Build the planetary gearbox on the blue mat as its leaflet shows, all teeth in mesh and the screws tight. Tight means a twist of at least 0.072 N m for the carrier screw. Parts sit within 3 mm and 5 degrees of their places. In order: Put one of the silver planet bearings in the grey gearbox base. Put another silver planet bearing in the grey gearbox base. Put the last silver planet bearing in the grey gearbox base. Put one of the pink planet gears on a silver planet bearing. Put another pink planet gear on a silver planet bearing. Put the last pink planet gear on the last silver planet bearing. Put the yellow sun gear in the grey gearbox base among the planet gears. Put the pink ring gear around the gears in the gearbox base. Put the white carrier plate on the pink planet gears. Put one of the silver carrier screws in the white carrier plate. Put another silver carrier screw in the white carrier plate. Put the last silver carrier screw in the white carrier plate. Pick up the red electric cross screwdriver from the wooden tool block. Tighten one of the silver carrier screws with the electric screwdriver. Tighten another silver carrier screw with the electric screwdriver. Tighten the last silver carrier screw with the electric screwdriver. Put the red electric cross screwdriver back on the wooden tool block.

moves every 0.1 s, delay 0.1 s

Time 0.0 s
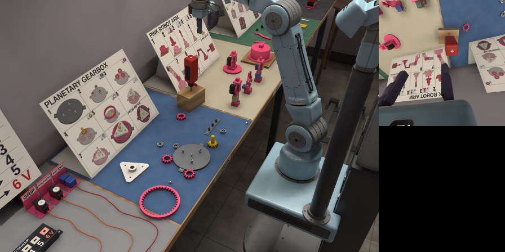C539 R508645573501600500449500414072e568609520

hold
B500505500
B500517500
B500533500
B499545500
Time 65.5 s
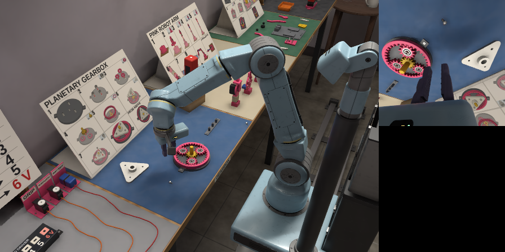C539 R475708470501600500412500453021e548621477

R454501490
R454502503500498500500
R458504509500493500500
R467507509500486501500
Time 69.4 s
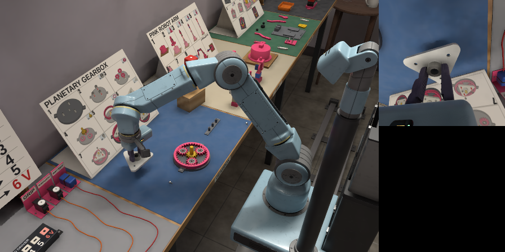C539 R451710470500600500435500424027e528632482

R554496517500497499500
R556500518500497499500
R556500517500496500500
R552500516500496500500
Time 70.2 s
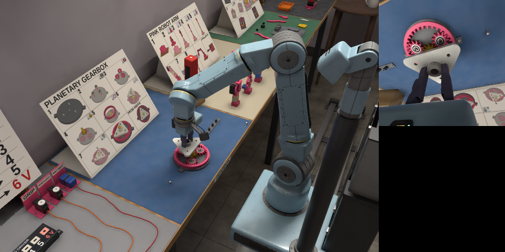C539 R494707482500600499442499418027e565616475

R504500501500499500500
hold
hold
hold
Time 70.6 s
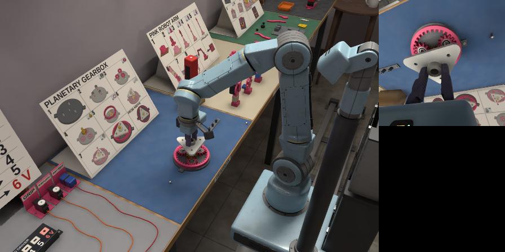C539 R496707483500600499443499418027e567616474

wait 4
R500503500
R500506501
R500506501
R500505500
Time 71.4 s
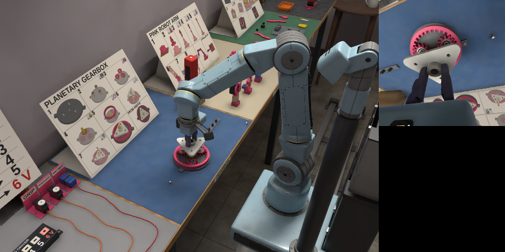C539 R496708483500600499443499418027e566616474

R500505499
R500506500
R500509500
R500511500
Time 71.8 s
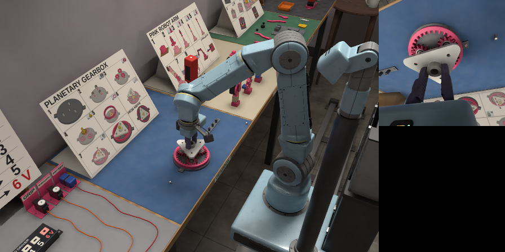C539 R496710483500600499443499418027e565616475

R500511500
R500510500
R500511500
R500511500
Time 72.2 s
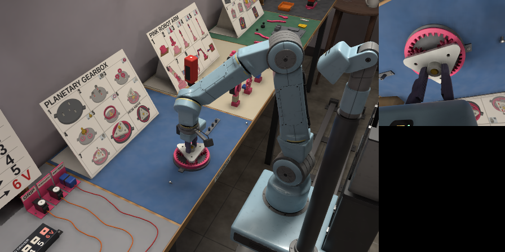C539 R496715483500600499443499418027e562617477

R500506500
hold
hold
R500502500500500500510
R500502500500500500508
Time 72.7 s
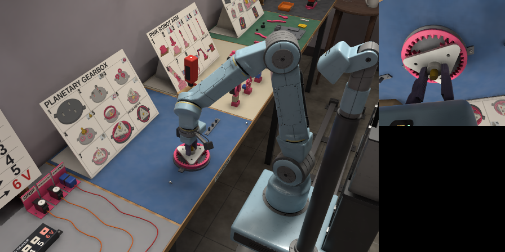C539 R496718483500600500443499418027e561617478

hold
hold
R500498500
R499496499
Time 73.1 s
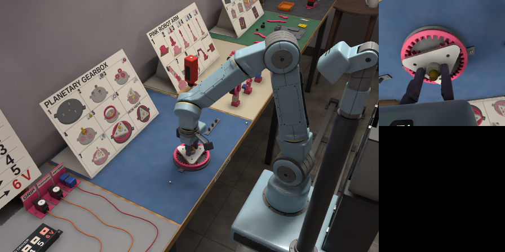C539 R496719483500600500443500418035e560617478

R499489499
R499480499
R503476502500501500500
R507478506500504500500
